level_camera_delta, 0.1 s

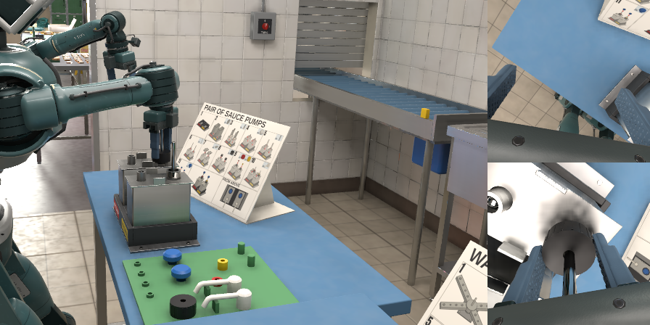R -212 434 1562, 0 100 0, 40 0 92, 51. L -362 306 1815, 12 99 11, 71 -1 -71, 107. Base. Camera 623, 1 28 96, 100 -4 0

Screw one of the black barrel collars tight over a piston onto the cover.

R502502499501552500494 L501500500 B500500500
